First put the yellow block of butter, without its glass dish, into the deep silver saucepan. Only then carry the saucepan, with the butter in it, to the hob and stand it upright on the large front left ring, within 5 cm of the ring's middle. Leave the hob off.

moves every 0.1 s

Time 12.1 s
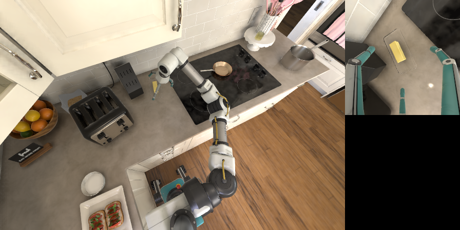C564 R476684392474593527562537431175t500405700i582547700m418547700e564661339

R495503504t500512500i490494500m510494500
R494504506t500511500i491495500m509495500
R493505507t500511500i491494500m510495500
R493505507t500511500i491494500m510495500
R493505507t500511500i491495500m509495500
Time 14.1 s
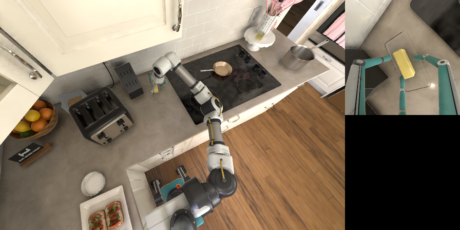C564 R468698404475593528562538432075t500456700i538522699m462522699e556665339

hold
R499499498t500503500i497499500m503499500
Rt500508500i493496500m507496500
Rt500512500i490494500m510494500
Rt500512500i490494500m510494500
Rt500512500i490494500m510494500
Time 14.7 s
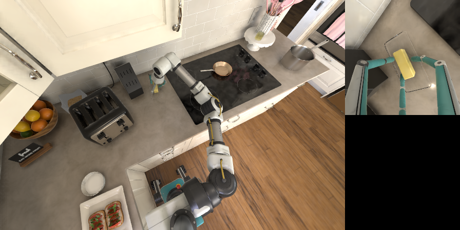C564 R467698404474593528562538432054t500468700i529517700m471517700e556665339

Rt500503499i496498499m504498499
Rt500508498i490494497m510494497
Rt500513496i483490495m516491495
Rt500514497m517491496
Ri484491496
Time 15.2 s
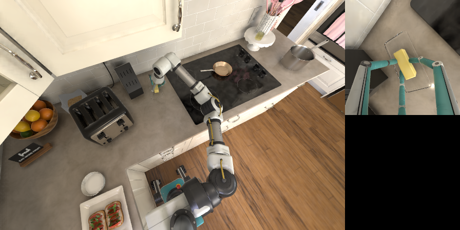C564 R467698404474593528562538432036t500477698i523514699m480509697e556665339

Rt500509498i483490495m512496497
Rt500509498m511496497
Ri484490496
Rt500506499i486491496m508498498
Rt500504500i489493498m505500500
R500495498t500501501i492495499m502502501
R501489497t500500501i494496499m501503501
R504482493
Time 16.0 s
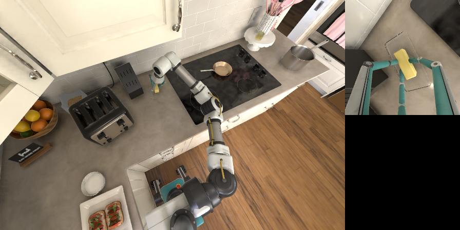C564 R468697404474593528562538431031t500480699i522514700m483507699e556665339

R509474489500501500500m501502500
R517472479501502500500i494496499m500502500
R527472469501504500500i495496499
R537475460501506501500i495497499m500503500
R547477459501508501500t500500501
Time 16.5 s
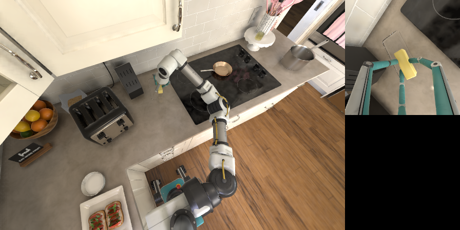C564 R478686393475592531558539429032t500480699i522514700m482508699e565662339

R554477466501510501500
R560477478500511500500i496496499e553488486
R563477491499512500500i495496499e549484485
R565478503498513499500t500501499
R565479511498513499500
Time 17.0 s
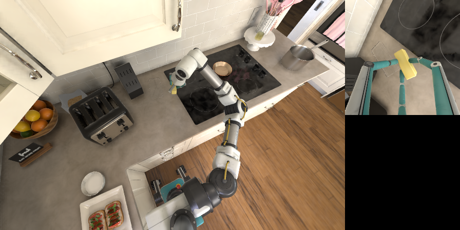C564 R503677388480592535545540420032t500479700i522514701m482509699e585658333

R565480517498514499500
R565480520499514499500
R565481520499515499500
R565483520499515499500
R564484520499515499500
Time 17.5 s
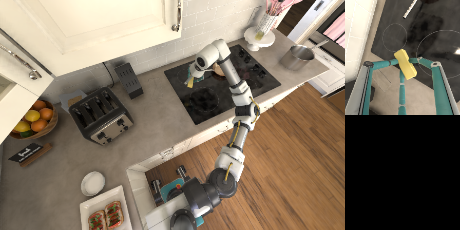C564 R532670397488593536528538412032t500480699i522514701m481509699e598654327

R565485520499515499500
R565486521499516499500
R565487521500517499500
R565487521500517499500
R565488521500517499500
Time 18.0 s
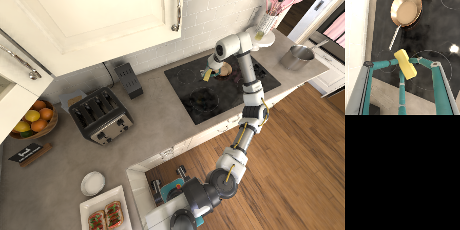C564 R560665406497593536506536407032t500479699i522514701m481509699e605650322

R566488521499517499500
R565490521499517499500
R566490521499517499500
R564491520500517499500
R560491519500516499500
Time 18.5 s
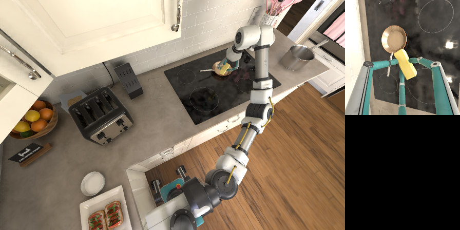C564 R586662415505594534486534407032t500479699i522514701m481509699e606646321

R550492515500514499500
R536493511500510499500
R522495506501507499500
hold
hold
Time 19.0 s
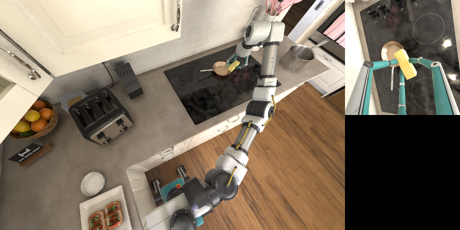C564 R601660420510594533472534410032t500479699i522514701m481509699e604641321

hold
hold
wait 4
R499497498
hold
hold
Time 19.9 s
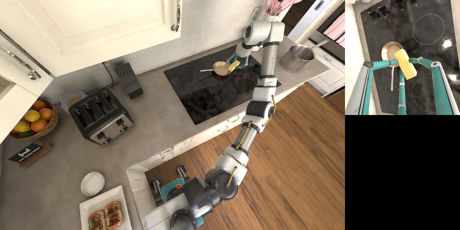C564 R601660420511594533472534410032t500479699i522514701m481509699e604642321

hold
hold
B500497500
B499492500
B498485500
R502500499 B497479501
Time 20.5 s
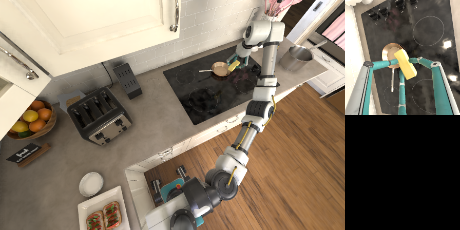C564 R603660420511594533472535410032t500479699i522514701m481509699e605642322

B497473501
B496468501
B496462501
B495457501
B494452501
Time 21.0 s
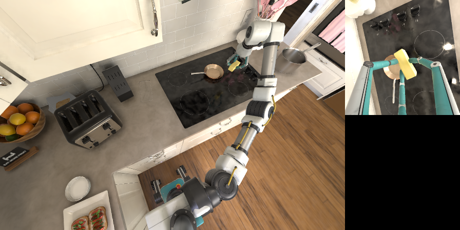C564 R603660420511594533472534410032t500479699i522514701m481509699e603642321

B493449501
B493445502
B493441502
B493437502
B493435501
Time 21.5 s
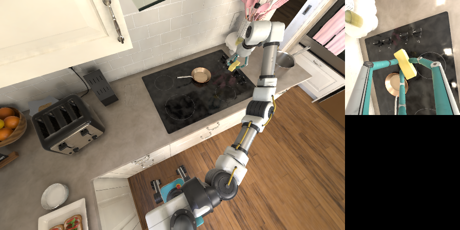C564 R603660420511594533472535410032t500479699i522514701m481509699e606642322

B492433501
B492432501
B492431502
B492431502
R498498498 B491431502
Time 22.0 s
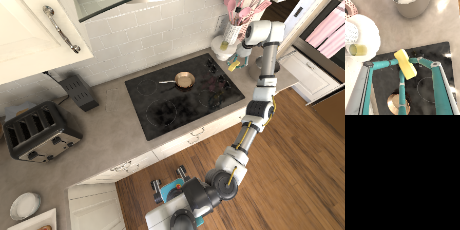C564 R602660420511594533472534410032t500479699i522514701m481509699e601642320

B492432502
B492433502
B492435501
B492438501
B493442501
